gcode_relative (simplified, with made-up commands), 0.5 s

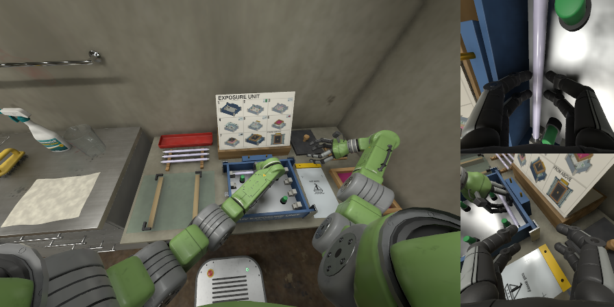R 564 -456 170, 38 66 -64, 86 -50 0, 62, tips 18 -39 146, 18 39 147, -18 39 147, -18 -39 147. L 553 -200 36, 50 0 -87, -87 0 -50, 21, tips 19 21 146, 18 -16 145, -18 -16 146, -18 20 146. Base. Camera 109 -9 764, 63 -5 -78, -8 -100 0

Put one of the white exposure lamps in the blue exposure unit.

T1 G91 G1 X0.3 Y-0.2 Z-0.2 A0.0 B0.0 C0.0 S62.1
T2 G91 G1 X-1.0 Y0.0 Z1.6 A0.0 B0.0 C0.0 S1.0
T2 M100 (thumb) 0.0 -9.6 -3.0
T2 M100 (index) 0.0 10.4 -3.0
T2 M100 (middle) 0.0 10.1 -3.6
T2 M100 (ring) 0.0 -10.0 -3.1
